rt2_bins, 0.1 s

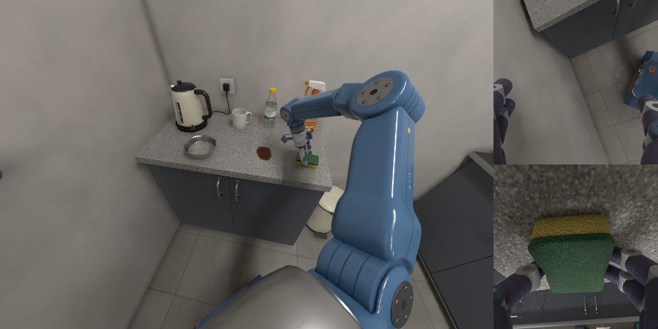R 441 -578 26, -38 -26 -89, 57 -82 0, 55, tips 0 -37 146, 12 35 146, -12 35 146. L 567 211 358, 32 -27 -91, -91 -34 -22, 126, tips 0 75 145, 12 -74 147, -12 -74 147. Camera 144 -46 529, 58 -40 -71, -56 -83 1

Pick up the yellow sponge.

0 131 129 134 128 128 133 175 128 128 128 128 128 128 128 128 128 128 128 128 128 128 128 0 128 128 128 128 128 128 128 128 128
